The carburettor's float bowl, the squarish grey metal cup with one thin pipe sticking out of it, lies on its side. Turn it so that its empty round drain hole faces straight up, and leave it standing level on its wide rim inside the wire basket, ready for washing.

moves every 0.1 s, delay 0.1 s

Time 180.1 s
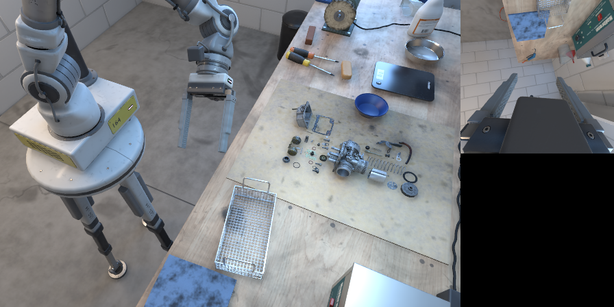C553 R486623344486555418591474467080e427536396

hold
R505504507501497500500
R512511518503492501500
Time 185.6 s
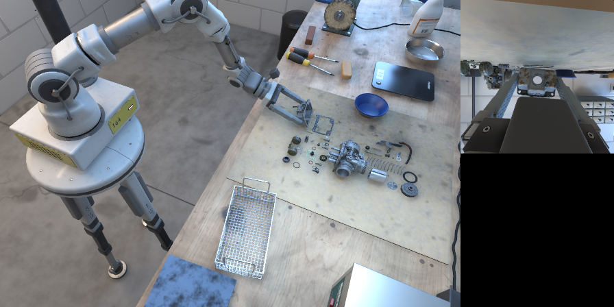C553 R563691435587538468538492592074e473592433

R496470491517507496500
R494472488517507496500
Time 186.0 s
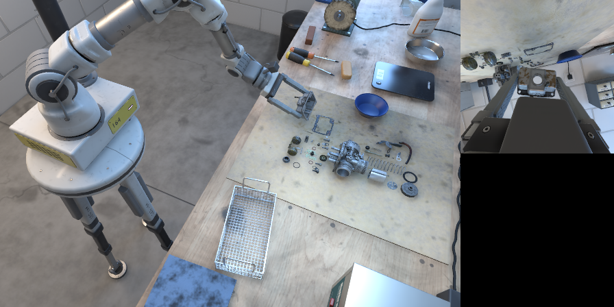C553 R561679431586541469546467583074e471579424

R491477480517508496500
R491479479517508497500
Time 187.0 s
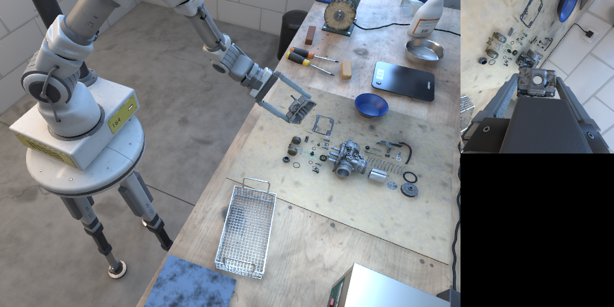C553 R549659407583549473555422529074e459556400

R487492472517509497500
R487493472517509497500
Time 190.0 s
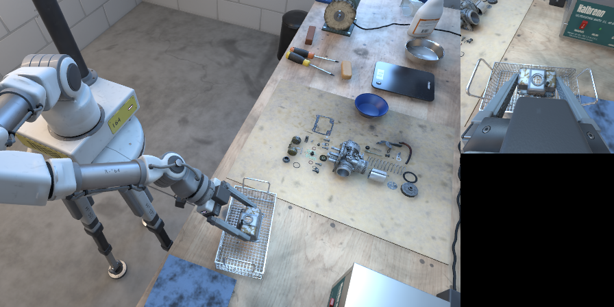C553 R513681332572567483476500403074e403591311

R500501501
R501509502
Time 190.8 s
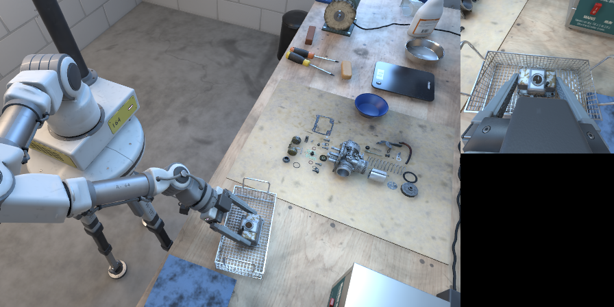C553 R514692333572567483477500403074e406604308

R500506500e494517497
Re497508499
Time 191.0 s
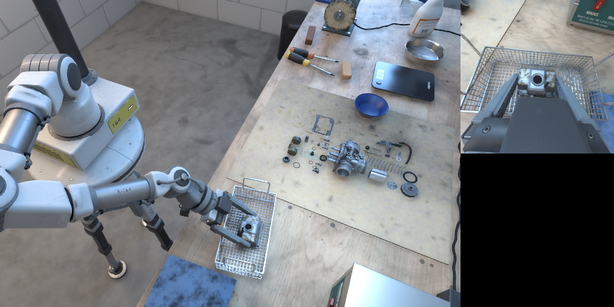C553 R514696333572567483477500403074e405609307

R500501500
hold
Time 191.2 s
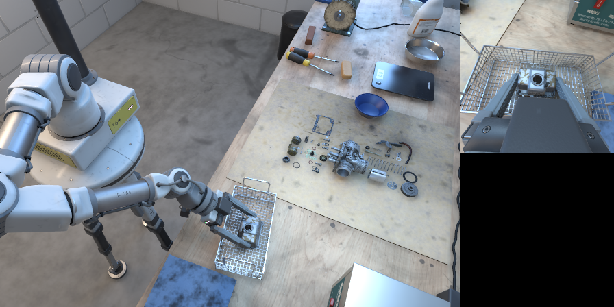C553 R514696333572567483477500403074e404611307

hold
R500501500500500500510
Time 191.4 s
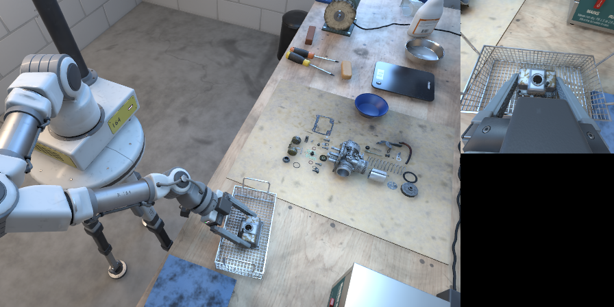C553 R514696333572567483477500403074e404611307

hold
R500500500
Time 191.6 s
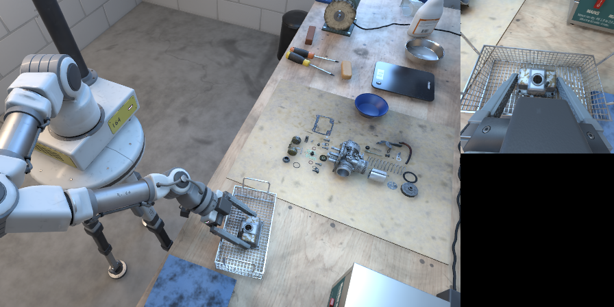C553 R514696333572567483477500403079e404611307

hold
R499498500
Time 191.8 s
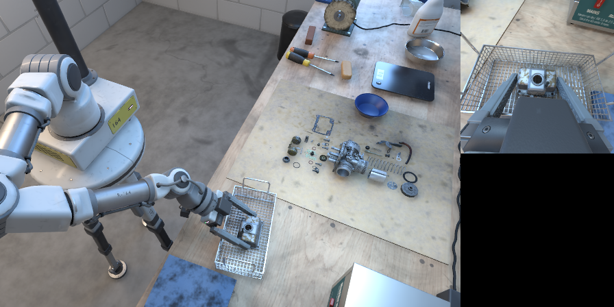C553 R514697333572567483477500403080e404611307

R493487502
R485474503
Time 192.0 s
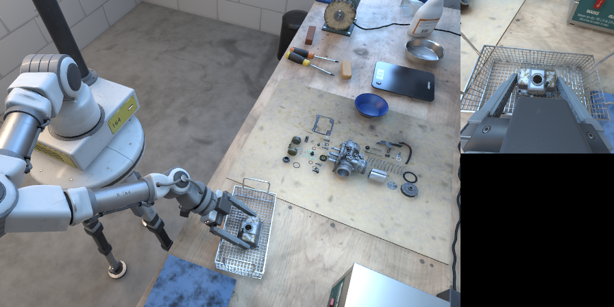C553 R514696333572567483477500403080e404611307

R479462505e479459506
R476456505e476451511
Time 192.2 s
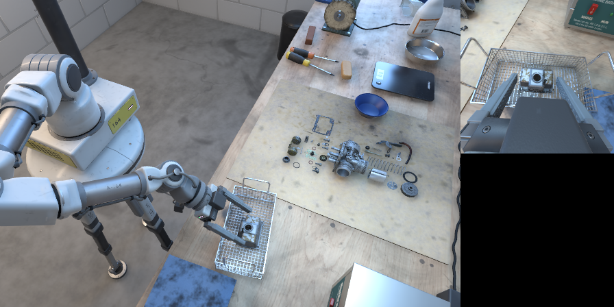C553 R510689334572567482477500403080e401606307

R477457506e475452514
R481464505e478460515
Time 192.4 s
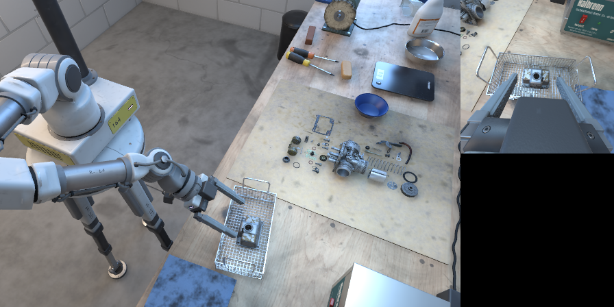C553 R506681335572567482477500403080e396595310

R490480502
R497493500
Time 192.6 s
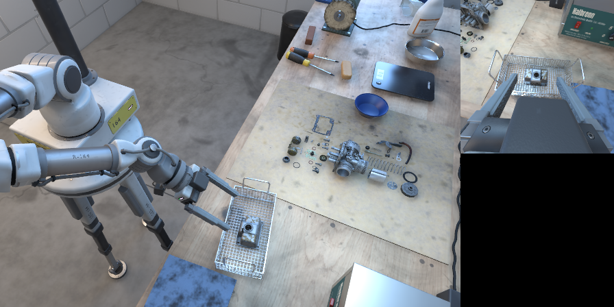C553 R501672336572567482477500403080e391586313

R500500500
hold
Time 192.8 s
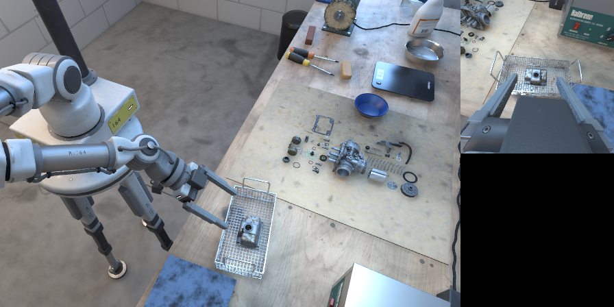C553 R501671336572567483477500403080e390584314

hold
hold
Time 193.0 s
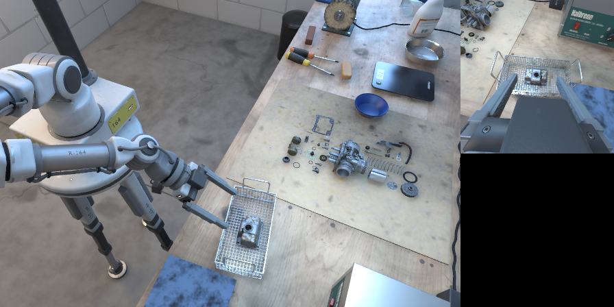C553 R501671336572567483477500403080e390584314

hold
hold
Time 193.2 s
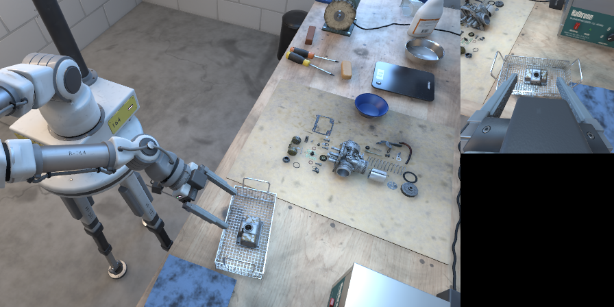C553 R501671336572567483477500403080e390584314

hold
hold
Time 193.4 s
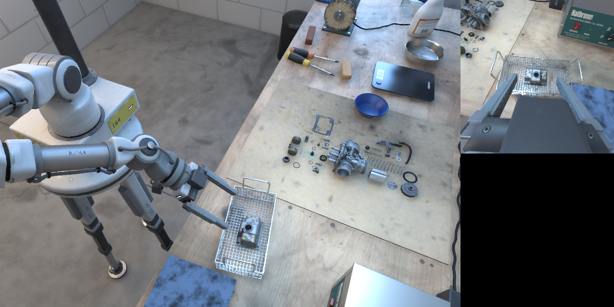C553 R501671336572567483477500403080e390584314

hold
hold
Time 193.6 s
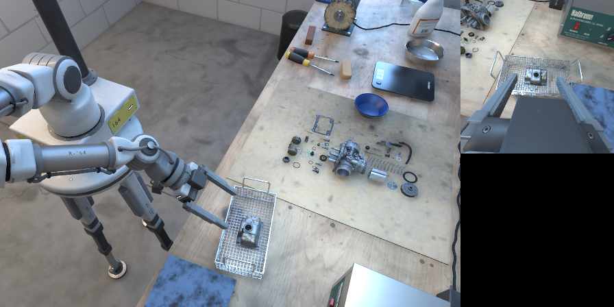C553 R501671336572567483477500403080e390584314

done
